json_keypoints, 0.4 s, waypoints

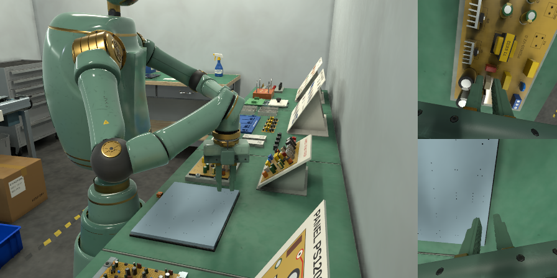R 380 -347 907, 0 0 -100, 100 0 0, 21. L 410 30 848, -2 1 -100, -94 34 2, 16. Base. Camera 297 -1138 1306, 5 95 -32, 100 -5 0
{"right": {"points": [380.1, -347.3, 1026.6, 359.4, -347.5, 906.6, 400.6, -347.3, 906.6]}, "left": {"points": [412.5, 28.1, 968.3, 393.1, 35.8, 848.8, 426.8, 23.7, 847.9]}, "base": [0.0, 0.0, 0.000]}

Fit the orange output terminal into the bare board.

{"right": {"points": [380.0, -347.4, 1026.6, 359.7, -347.5, 906.6, 400.3, -347.4, 906.6]}, "left": {"points": [411.6, 34.3, 996.0, 392.4, 41.9, 876.5, 426.1, 29.8, 875.7]}, "base": [0.0, 0.1, 0.000]}
